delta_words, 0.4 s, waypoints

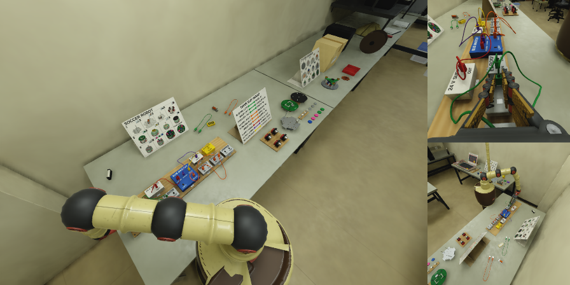R -336 993 301, 65 51 57, 67 -2 -75, 15. Base. Camera 1076, 0 79 61, 100 -1 0

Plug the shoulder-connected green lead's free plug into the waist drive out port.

R right 1 down 11 tipnear 1 close 15 B500501500
